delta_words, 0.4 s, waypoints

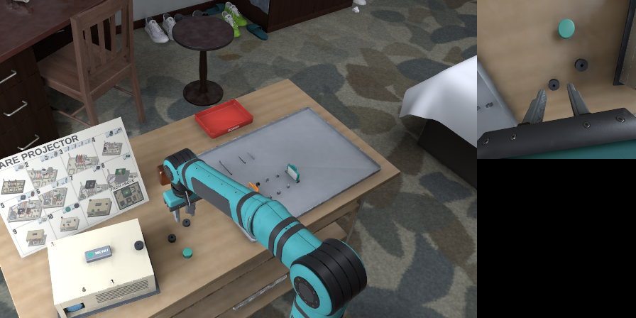R -105 1155 869, 0 100 0, -85 0 -52, 39. Camera 1216, 4 72 70, 100 -6 0

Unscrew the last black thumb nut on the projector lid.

R left 37 up 55 near 47 cw 44
